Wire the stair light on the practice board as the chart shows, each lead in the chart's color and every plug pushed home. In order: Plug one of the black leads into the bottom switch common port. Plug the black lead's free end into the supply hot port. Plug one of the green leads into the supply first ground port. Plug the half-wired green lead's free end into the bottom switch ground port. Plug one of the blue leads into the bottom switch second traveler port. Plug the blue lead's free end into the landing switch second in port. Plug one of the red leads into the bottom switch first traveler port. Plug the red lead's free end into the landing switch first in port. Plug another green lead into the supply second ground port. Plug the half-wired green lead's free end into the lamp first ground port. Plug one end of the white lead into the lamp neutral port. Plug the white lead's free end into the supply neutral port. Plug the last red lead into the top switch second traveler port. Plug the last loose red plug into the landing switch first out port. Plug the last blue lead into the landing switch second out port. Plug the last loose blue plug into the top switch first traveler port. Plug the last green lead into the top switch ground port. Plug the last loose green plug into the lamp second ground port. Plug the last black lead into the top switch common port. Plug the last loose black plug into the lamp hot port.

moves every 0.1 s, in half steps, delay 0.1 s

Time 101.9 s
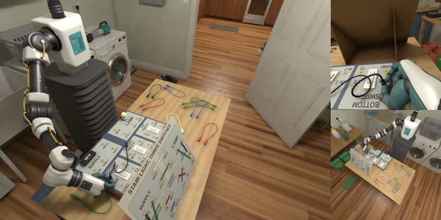C542 R447696348544572553577501436001t519535607i519557607m507545563r489543555l478542550e362647402

hold
hold
hold
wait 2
R502502511t501515491i503485492
R502496511t500505498i501495498
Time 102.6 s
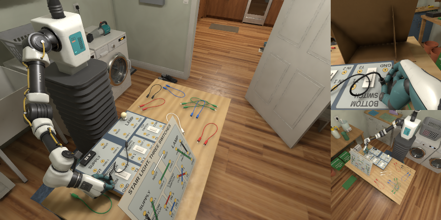C542 R447697348544572553577501436001t519535606i519557607m507545563r489543555l478542550e362647402

Rt500499500i500501500
R502496511t501496501i500503500
R504490512t501495501i500504500
R502480511t500496500
R502476508t500499499
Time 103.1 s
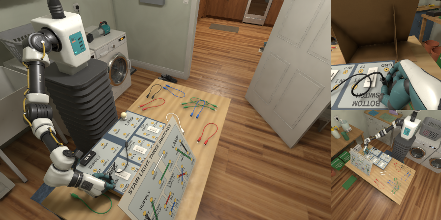C542 R447697349543572554577502436005t519532607i518560607m507545563r489543555l478542550e361647402

R502480508
hold
hold
R501494503
hold
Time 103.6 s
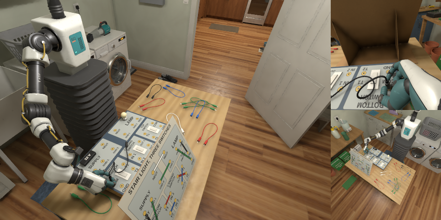C542 R448694350543572554577502436007t519532606i519562607m507545563r489543555l478542550e359648402

hold
hold
R497496498
R495496494
Ri500501500m500500501r500499501l500500501
Rt499499500i499501500m500499505r500498504l500498504
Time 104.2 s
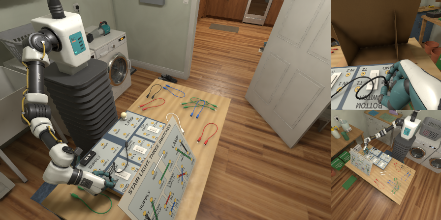C542 R447694349543572554577502436007t519532606i519562607m507545563r489543555l478542550e360647402

Rm500498507l501498506
Rm500498508r500498506l501499503
Rt499505500i500496500m500500507r501499507l501499506
R501498503t499505500
R501498506i500495500
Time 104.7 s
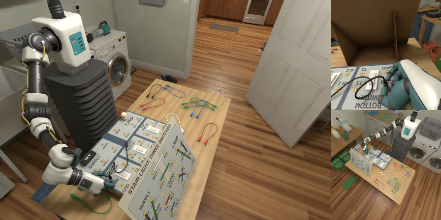C542 R447694349543572554577502436006t518532606i518562607m507543572r490540563l478540556e360647402

Rt500502500i501495500
Rt501502498i501495498m500500499r500500499l500500499
Rt501508495i502491494m500500497r500500497l500500497
Rt502514491i503486490l501500497
Rt502516490i503484489m500500497r500500497
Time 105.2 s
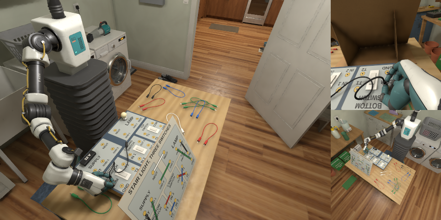C542 R448694349543572554577502436001t518535606i519558608m507544573r491540565l479539559e360647402

Rm500500497r499500497l501501498
R498502503t503518490i504482489m500500497l500500498
R498508503t502518490i503482488m500500497r500500497l500500498
R499512504t502519489i503481487m500500497l500500498
R498518506m500500497r500501497l500501498
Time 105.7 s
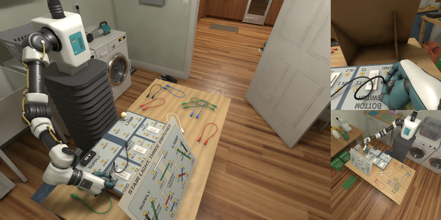C542 R448694349544572554577501436001t519535606i518558608m507544568r490540560l479540555e360647402

R498522506m500500497l500501498
R498524506i503481488m500500497r500501498l500501498
R500522507
hold
Ri503482489m500501499r499501499l500501499
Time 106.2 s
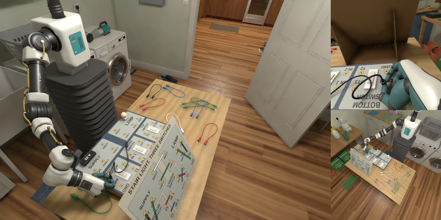C542 R447696348544572553577501436001t519535606i519558606m507544564r490541557l478541552e362647402

hold
hold
hold
hold
hold
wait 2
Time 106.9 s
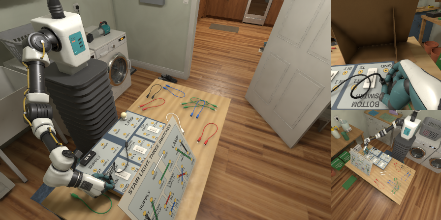C542 R447697348544572554577501436001t519535606i519557606m507545563r490542556l478542551e362647402

hold
hold
R502502511
R502496511
R503494509
R503492509500498500500t501519487i503483490r500501500
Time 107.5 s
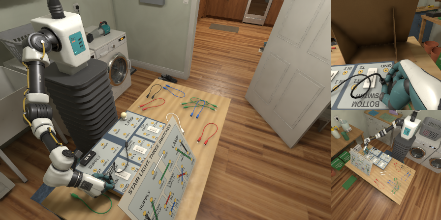C542 R447697348544572554577502436001t518535606i519557606m507545563r490542556l478542551e361647402

hold
hold
hold
Rt502514491i503485491
R502498508t501505497i501494497
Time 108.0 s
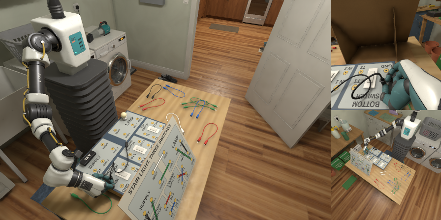C542 R447696348543572554577502436000t517536606i519558608m507545563r490543556l478542551e361647402

Rt500499500i500501500
R500498510t501496501i500503500
R502492511t501495501i500504500
R502486508
R501482506t500498500i500502500
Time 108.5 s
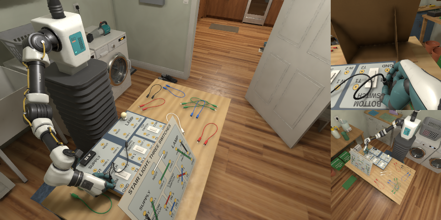C542 R448696349543572554577502437005t517533606i518561608m507545563r490543556l478542551e361647402

R499484504m500499503r500499502l500499502
R499488504m500499506r500497504
Rr500498506l501498505
Rm500500506r500499503l501499503
Rm500500506r500500502
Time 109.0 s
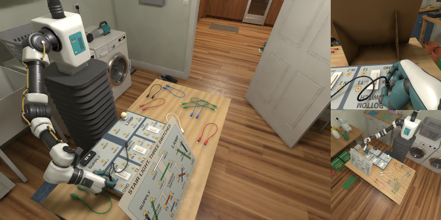C542 R448694350543572554577502436007t518531606i518563608m507544568r490540560l478541554e360647402

Ri499500500r500500502l501499503
R498496499
R496496495r500500502
Rr500500502l500500502
R497496501t500499500r500500502
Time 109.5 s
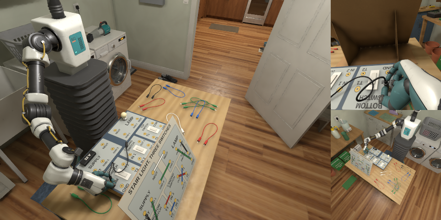C542 R448694349543572554577502436007t517531606i518563608m507544574r490540564l479539558e360647402

hold
Rr500500501
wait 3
R499494504
hold
hold
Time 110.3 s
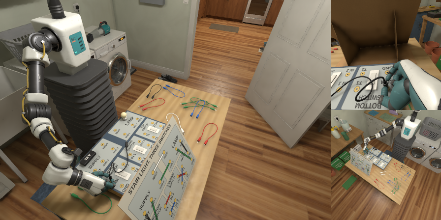C542 R448694349543572554577502436008t518531606i518563608m507544574r490540566l479539560e360647402

hold
R499496504t500505500i501495500
hold
R501498506i501495500
Rt500501500i500499500
R499496504t501504497i501493496m500500499r500500499l500500499
Rt502512492i503486491m500500497r500500497l500500497
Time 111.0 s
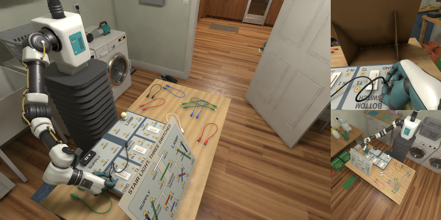C542 R448694349543572554577502436002t517534606i519559608m507544574r490540566l479539560e360647402

Rt502518489i504481487l501500497
Ri504482488m500500497r500500497
Rt502519489i504480487m500500497r500500497l501501497
Rm500500497
R498500503m500500497r500500497
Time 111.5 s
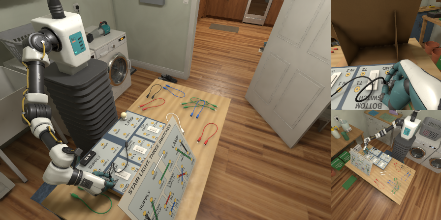C542 R448694349543572554577502436001t518535606i519558608m507544569r490540562l479539556e360647402

R498506503m500500497r500501497l500500498
R498512503
R498518503m500500497r500501497l500500498
R498520503
R497524505
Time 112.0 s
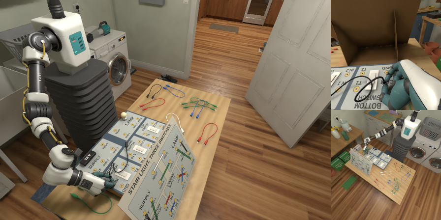C542 R448694348544572554577501436001t519535606i519558608m507544565r490541558l479540553e361646402

R498522506m500501499r500501499l500501499
hold
hold
R499506509t501518489i503483490r499501499l500501500
R499498509t500508496i501492496r500501500
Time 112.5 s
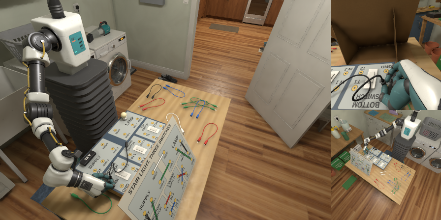C542 R447696348544572554577501436001t519535606i519557607m507545563r490542556l478541551e362646402

Rt500499500i501500500r500499500l500499500
R500496510t501497501i501502500r500499500l500499500
R500492510t501495500i500504500
R500488510
R500486507t500499500
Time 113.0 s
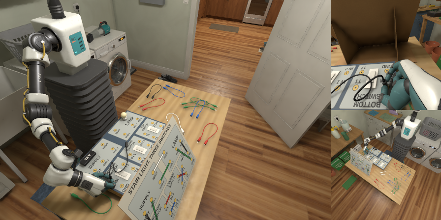C542 R447696349543572554577502436005t519532607i520560607m507545563r490541556l478541551e361647402

R500486507
R499490504t500501500
hold
hold
hold
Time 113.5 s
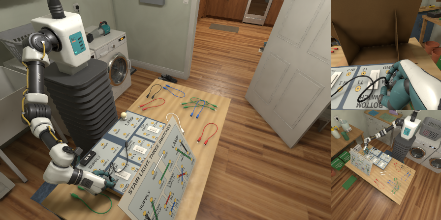C542 R448694349543572554577502436007t519531606i519561607m507545563r490541556l478541551e359647402

R498496503t498505500i499496501m499499511r500499510l501498509
R497496501
Ri499501500
Rt500498499i500499499m500500503
Rt501506496i502491495m500500499r500500499l500501499
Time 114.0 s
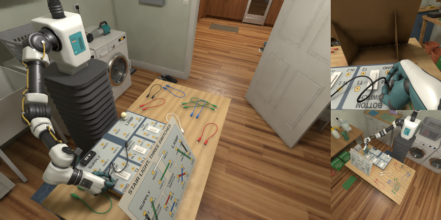C542 R448694349543572554577502436002t518535607i518561608m506544574r490540566l479539560e360647402

Rt501513492i503484491m500500497r500500497l501500497
Rt502519489i504481488m500500497l501500497
Rm500500497r500500497l501501497
Ri502480487m500500497r500500497l501501497
Rm500500497
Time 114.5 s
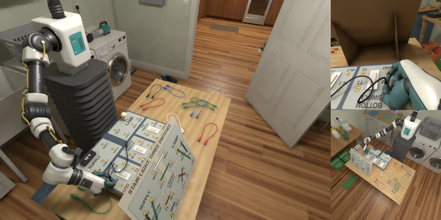C542 R448694349543572554577502436000t517536605i519559608m506544570r490540562l479540556e360647402

Rm500500497r500500497l500500498
R498502503t504518489m500500497l500500498
R498508503
R498514503m500500497r500501498l500501498
R498518503
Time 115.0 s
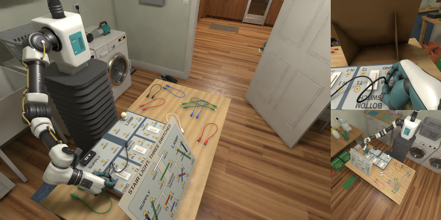C542 R448694349543572554577501436001t518536606i519559608m506544566r490540559l479540553e360647402

R497522505
R495524507m500501499r500501499l500501499
hold
hold
Rt499517490r499501499
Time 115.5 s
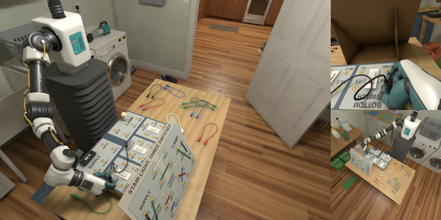C542 R448696349544572554577501437001t521536605i519559608m506545563r490542557l478542551e362647402

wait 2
R495504507
R495496507
R494494505
R495492504
R497492505
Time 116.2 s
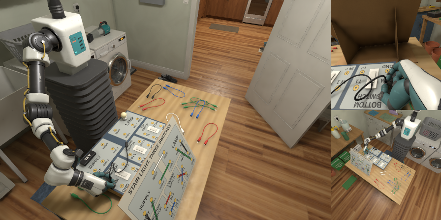C542 R448696349543572554577501436001t520536605i519559608m506545563r490542556l478542551e361647402

R497492505t499517490i504480485
hold
hold
hold
hold
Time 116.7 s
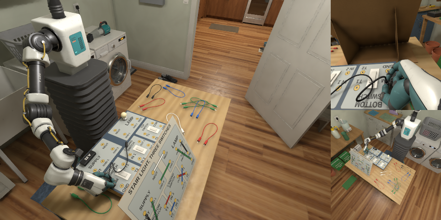C542 R448696349543572554577502436000t518537605i519559609m506545563r490542556l478542551e360647402

Rt501513493i503483488
Rt500505497i501493496
Rt500499500i500501500
Rt500497500i500503500
Rt500495501i500505500
Rt500495501
